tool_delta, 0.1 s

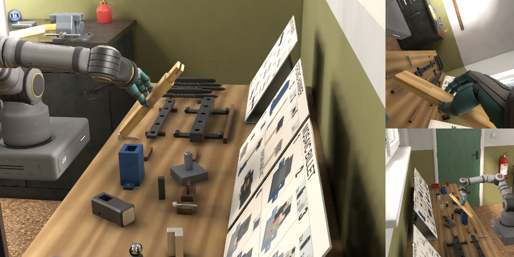R -121 418 1279, 42 86 30, 3 -34 94, 25, tips 13 21 105, 17 57 105, 3 59 105. Camera 1396, -1 36 93, 100 2 0

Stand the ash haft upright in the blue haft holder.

R502488455505466491485t501513497i500491498m500496499
